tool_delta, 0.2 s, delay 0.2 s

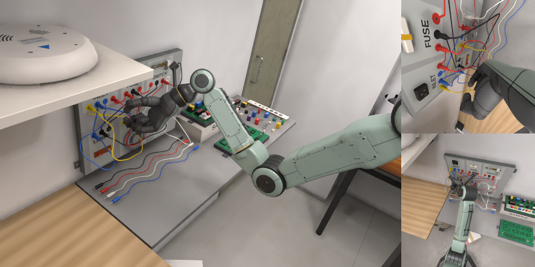R -168 501 795, -92 4 -40, -6 97 24, 10, tips 23 36 129, 23 77 131, 8 52 91, -13 48 80. Base. Camera 790, 7 55 83, 99 -13 0

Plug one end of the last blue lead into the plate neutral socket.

R416487457498480438499t500499500i500500500m500500500r500500500 B500500500
